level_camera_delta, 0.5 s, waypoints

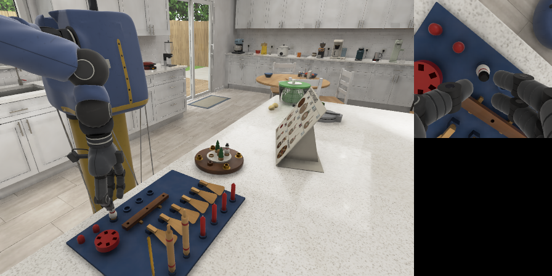R -272 437 542, -2 100 4, -4 -4 100, 23, tips 0 -24 177, 15 22 178, -15 22 178. Base. Camera 530, 0 42 91, 100 0 0

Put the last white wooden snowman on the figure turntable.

R500529500501500499494t500503500i500497500m500497500 B500500500
